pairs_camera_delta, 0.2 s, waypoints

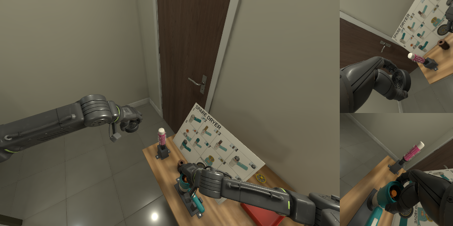R 72 288 597, 0 73 68, -45 -61 65, 52, tips 12 7 104, 20 71 105, 5 71 105, -8 34 49, -18 33 44. L -157 48 553, -22 51 83, -73 47 -49, 52, tips 13 -7 105, 20 -71 105, 5 -72 106, -8 -36 47, -18 -35 42. Base. Camera 760, 0 -72 -69

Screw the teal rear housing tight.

R: position x=+0 y=+0 z=+0 rotation rx=+0.8 ry=+11.8 rz=+11.1 grip=-15 thumb thumb_x=+2 thumb_y=+21 thumb_z=-3 index index_x=-1 index_y=-12 index_z=-1 middle middle_x=+0 middle_y=-10 middle_z=-2 ring ring_x=-1 ring_y=+1 ring_z=-1 little little_x=+0 little_y=+1 little_z=-1 | L: position x=-1 y=+0 z=+0 grip=-15 thumb thumb_x=+1 thumb_y=-20 thumb_z=-2 index index_x=-1 index_y=+9 index_z=+0 middle middle_x=+0 middle_y=+9 middle_z=-1 ring ring_x=+0 ring_y=+0 ring_z=+0 little little_x=+0 little_y=+0 little_z=+0 | base forward=+0 left=+0 turn_left=+0.0
